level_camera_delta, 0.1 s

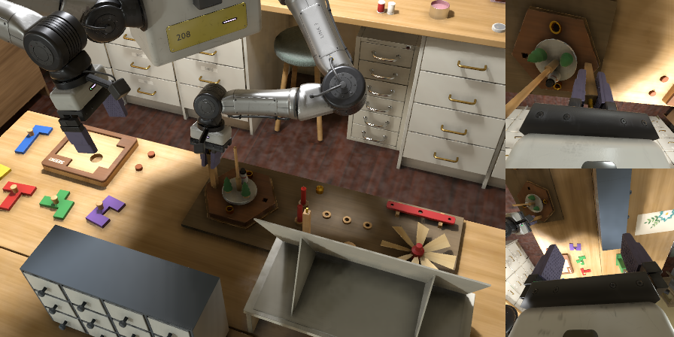R -304 624 722, 19 98 -10, -34 -3 -94, 94. L -165 1004 1012, -10 97 -23, -92 0 39, 16. Base. Camera 1149, -4 72 70, 100 5 0

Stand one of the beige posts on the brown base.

R500500500 L500508500500500500495
